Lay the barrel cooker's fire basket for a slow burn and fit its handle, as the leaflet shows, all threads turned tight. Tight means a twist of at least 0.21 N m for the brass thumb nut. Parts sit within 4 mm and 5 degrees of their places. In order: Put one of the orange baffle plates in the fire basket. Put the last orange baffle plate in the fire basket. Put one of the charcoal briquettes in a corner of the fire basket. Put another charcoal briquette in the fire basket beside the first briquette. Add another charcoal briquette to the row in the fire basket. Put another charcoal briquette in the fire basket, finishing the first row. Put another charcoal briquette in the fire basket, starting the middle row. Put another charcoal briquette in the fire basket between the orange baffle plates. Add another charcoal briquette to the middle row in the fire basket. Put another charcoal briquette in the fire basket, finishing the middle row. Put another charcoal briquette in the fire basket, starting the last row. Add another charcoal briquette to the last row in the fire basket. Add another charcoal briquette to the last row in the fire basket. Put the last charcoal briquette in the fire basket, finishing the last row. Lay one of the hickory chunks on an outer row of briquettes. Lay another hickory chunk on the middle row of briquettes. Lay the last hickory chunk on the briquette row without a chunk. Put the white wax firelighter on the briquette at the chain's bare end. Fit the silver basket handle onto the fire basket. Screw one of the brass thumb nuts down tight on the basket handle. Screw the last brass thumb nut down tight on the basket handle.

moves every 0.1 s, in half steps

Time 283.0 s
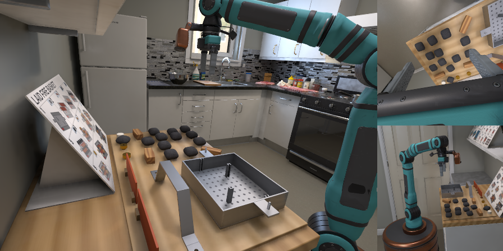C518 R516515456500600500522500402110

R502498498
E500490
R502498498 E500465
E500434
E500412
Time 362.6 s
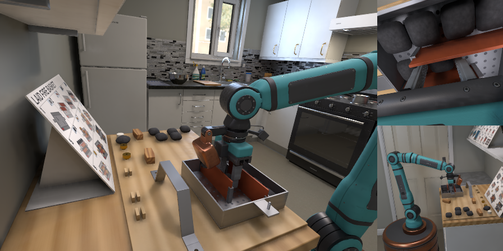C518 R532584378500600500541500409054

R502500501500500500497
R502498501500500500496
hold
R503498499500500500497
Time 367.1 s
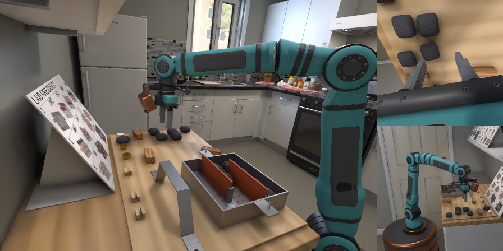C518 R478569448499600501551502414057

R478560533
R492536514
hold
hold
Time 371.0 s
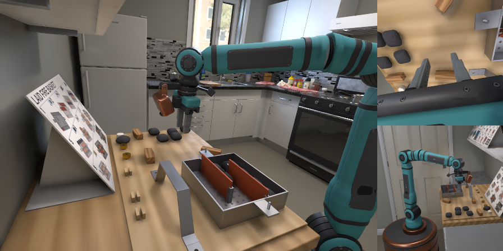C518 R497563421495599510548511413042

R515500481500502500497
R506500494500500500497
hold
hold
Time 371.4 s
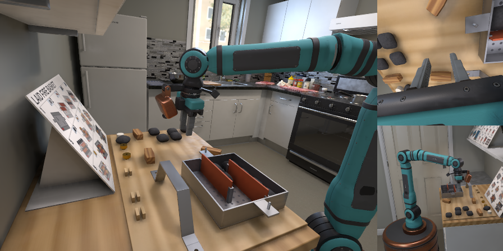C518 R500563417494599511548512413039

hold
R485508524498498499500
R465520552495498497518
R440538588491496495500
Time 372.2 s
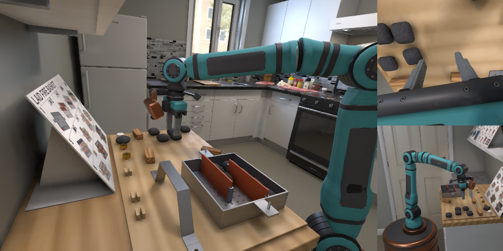C518 R485572437498600504551505414057

R430546607491494495500
R453530570
hold
hold
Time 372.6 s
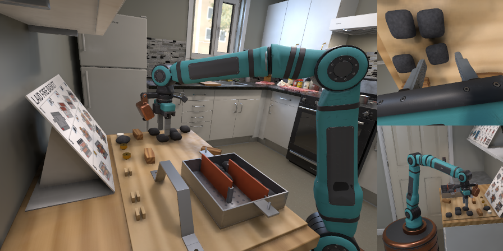C518 R476578450500600500553500415057

R500498504
hold
hold
hold
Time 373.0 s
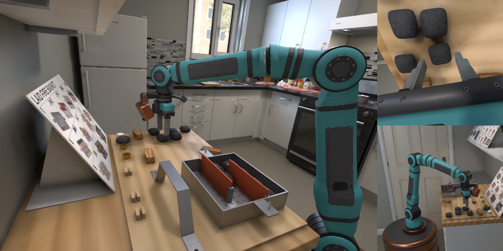C518 R476578451500600500553500415057

hold
R501520498499500502500
R501542498499500502497
R501546498
R502534497
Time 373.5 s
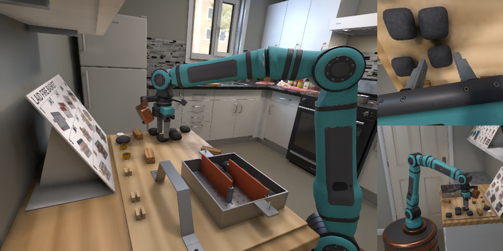C518 R476583451500600500553500415054

R502516497
hold
hold
R501498498500500500497
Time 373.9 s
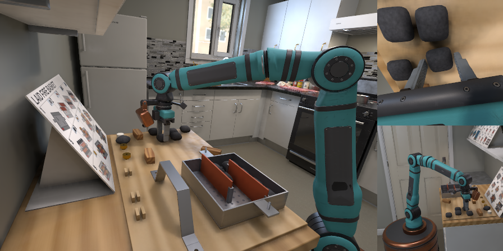C518 R476585451500600500553500415054

hold
R503496499500500500497
hold
R503498499500500500497
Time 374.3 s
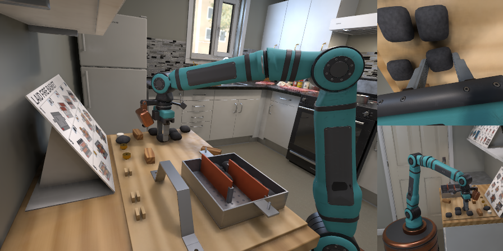C518 R476585451500600500553500415048

hold
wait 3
R501468498
R502434497
R511388486502502501500
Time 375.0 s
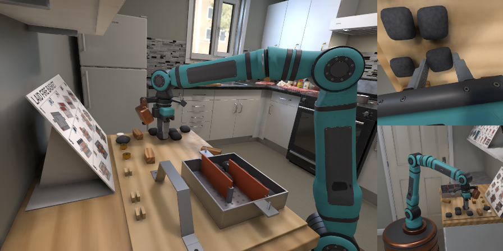C518 R475583451500600500553500415047

R525362468503502502500
R551380430507504504500
R574416396508504505500
R594456367510506506500
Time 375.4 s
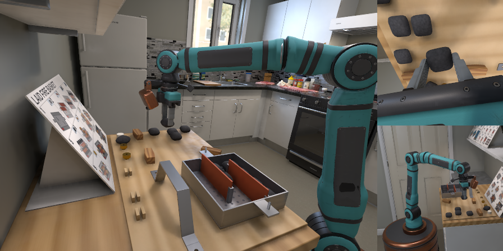C518 R482564441498600503552504415047

R605480353513506506500
R609492349513506505500
R611498347512506507500
R610500346512506507500
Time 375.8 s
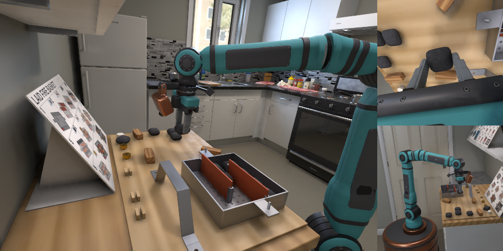C518 R498563418495599510549511413047

R610500346512506507500
R609500345512506507500
R609500346512506507500
R610500346511506508500
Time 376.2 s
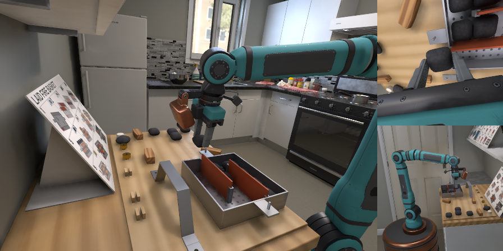C518 R512563398492598517546518413047

R611500346511506508500
R609500349510506507500
R605500354511506505500
R592504372509504504500
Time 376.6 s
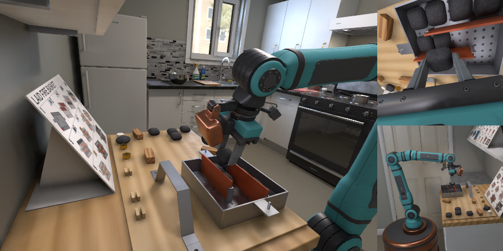C518 R528563375489597524542526413047

R577506393507504503500
R552506427
R530504459502502501500
hold
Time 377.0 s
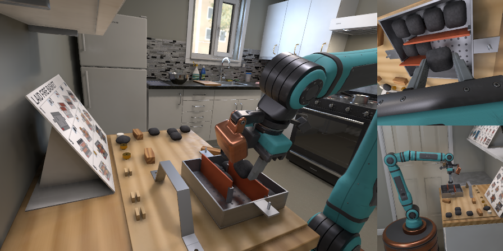C518 R538565362487595527540530414047

hold
hold
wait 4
R501498503
hold
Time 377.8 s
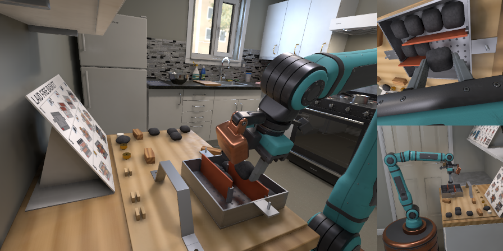C518 R538565361487595527540530413047

hold
hold
hold
R499518506
R497538512
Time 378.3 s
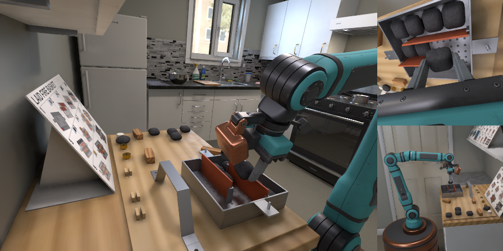C518 R538565361487595527540530413047

R492566518
R490580522
R489584524
R492574523
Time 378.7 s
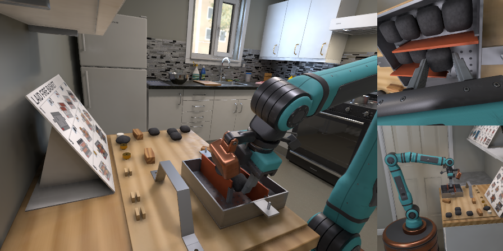C518 R536578365488595527540530413047

R495554515
R498532510
hold
R501506503500498500503
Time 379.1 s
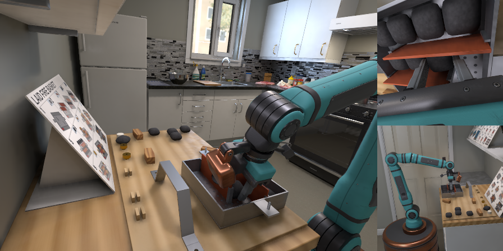C518 R536583366488595527540530413048

hold
R502500501
hold
hold
R506470492
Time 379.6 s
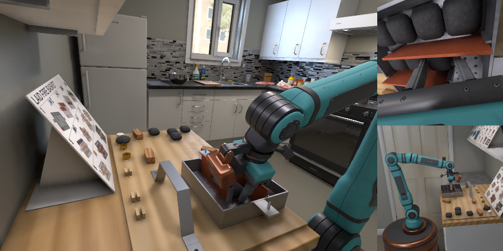C518 R536583366487595527541530414050

R508440488
R500410500498488499500
R488398525498474495507
R466420566497456492500
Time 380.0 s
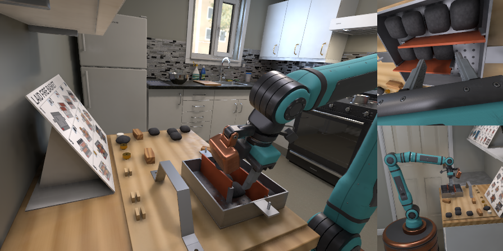C518 R535571367487596526547529417057

R447450603497442489500
R434478631497432486500
R428494648496426485500
R424498657495422485500
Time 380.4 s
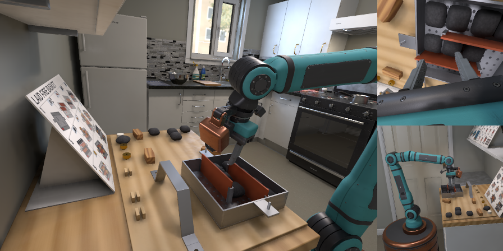C518 R525567385486597518574522437057

R421500662495420486500
R421500663495418484500
R420500665495418484500
R420502668495418485500
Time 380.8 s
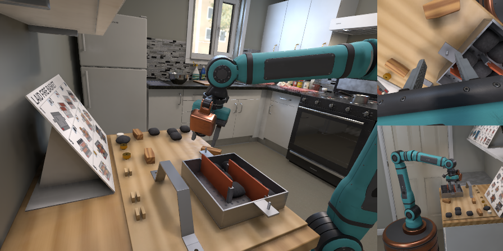C518 R513568409489599509595513473057

R421502669495418485500
R421502668496418484500
R421504669496418484500
R422516665496424486500
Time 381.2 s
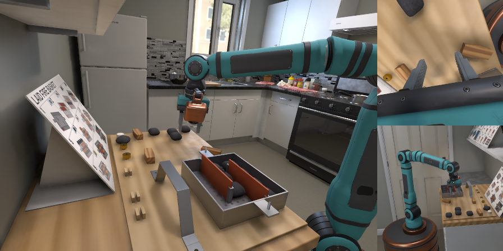C518 R501568434494600502599505515057

R424532662497434488500
R433550642498450489500
R446562615500468494500
R465554579501482496500
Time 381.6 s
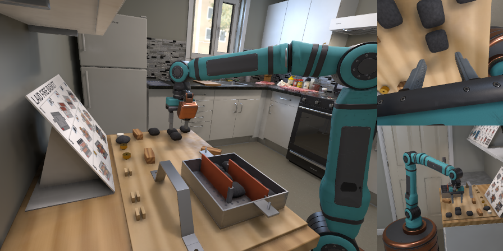C518 R491575455499600499592501540057

R482536544
hold
hold
R500500500
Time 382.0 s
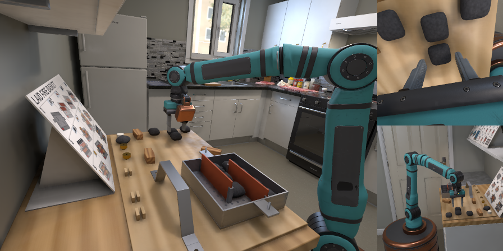C518 R489578459500600500591500542057

R501498498500500500500
R501498498
R501514498
R502536496500500500497
R502544496
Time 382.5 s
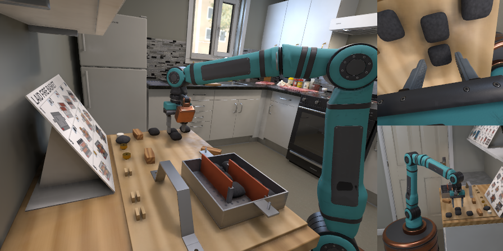C518 R489580459500600500591500542056

R502536496
hold
R501508498
hold
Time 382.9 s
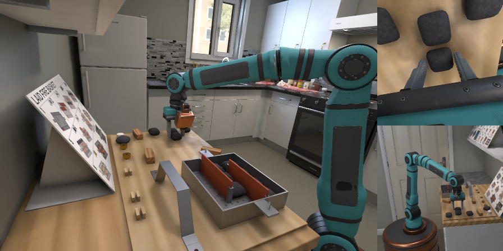C518 R489585458500600500591500542054

R501498498500500500497
R503498499
R503496499500500500497
hold
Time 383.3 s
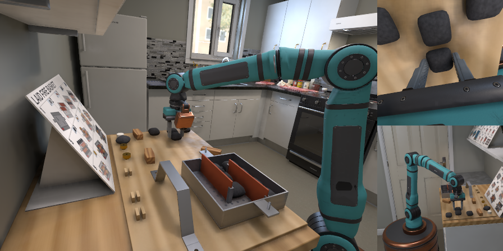C518 R489585458500600500591500542048

R503498499500500500497
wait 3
R503466499
R504430495
R509386480501500498500
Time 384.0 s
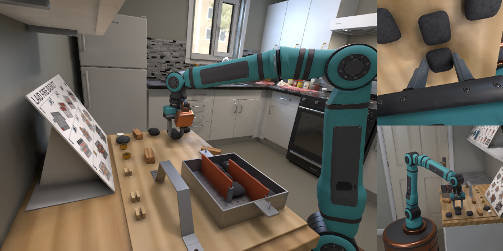C518 R489582458500600500591500542047

R520364456502500496500
R538384412503498493500
R555422371506498487500
R567462341507500485500
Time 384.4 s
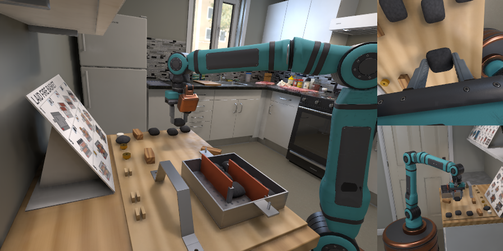C518 R493565449503600501591497542047

R574484327508500484500
R577494322508500484500
R577500320508500482500
R578500318507500481500
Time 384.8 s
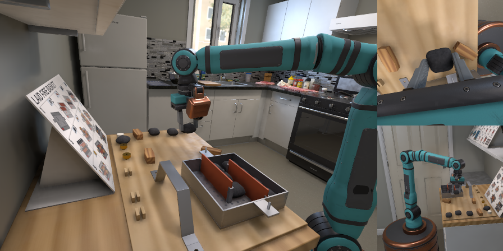C518 R504563423511599506590487542047

R578500318507500481500
R578502318506500483500
R579500316506500483500
R578502318506500483500
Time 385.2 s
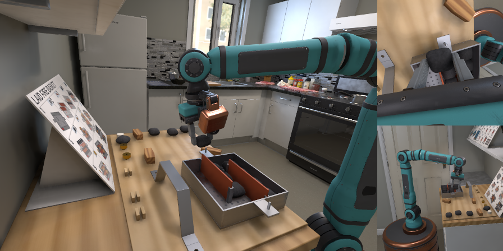C518 R515564396520597510588477541047

R578500318506500483500
R578502318506500483500
R577502322506500483500
R569504343505502485500
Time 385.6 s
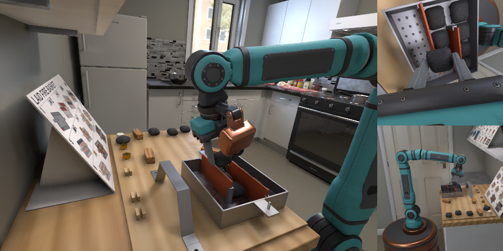C518 R525564372527595514586469540047

R556506371504502486500
R537506416
R522504453
hold
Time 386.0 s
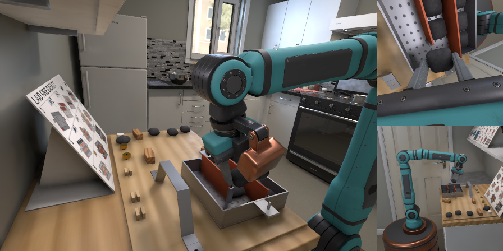C518 R533565353533593517584463539047

hold
hold
hold
R508518506
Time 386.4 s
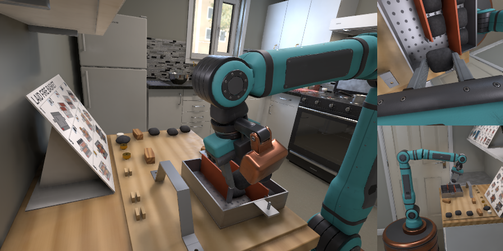C518 R533565352534593516584463539047

R516538509
R525564514
R531580514498498499500
R531582514
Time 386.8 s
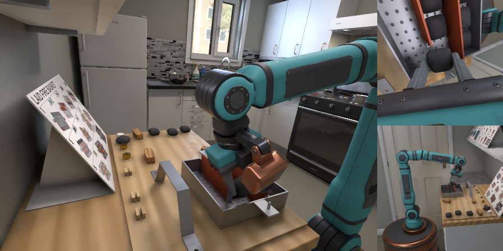C518 R536573353534593516584463539047

R529574513
R522552510
R514532507
hold
